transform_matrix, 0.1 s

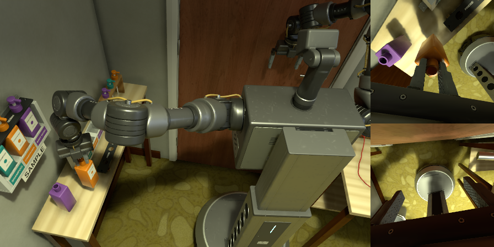R 452 -69 290, 0 0 -100, 0 -100 0, 110. L -44 738 213, -1 0 -100, 37 -93 0, 22. Base. Camera -594 379 1107, 64 -1 -77, 2 -100 3
right matrix: 1.000 0.000 0.000 0.452 0.000 -1.000 -0.001 -0.069 0.000 0.001 -1.000 0.290; gripper: 0.110
left matrix: 0.929 0.369 -0.010 -0.044 0.369 -0.929 -0.001 0.738 -0.009 -0.003 -1.000 0.213; gripper: 0.022
base: 0.000 0.000 0.000

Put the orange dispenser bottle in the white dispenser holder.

right matrix: 1.000 0.000 0.000 0.452 0.000 -1.000 0.000 -0.069 0.000 0.000 -1.000 0.290
left matrix: 0.928 0.372 -0.002 0.008 0.372 -0.928 -0.004 0.732 -0.004 0.002 -1.000 0.221; gripper: 0.000
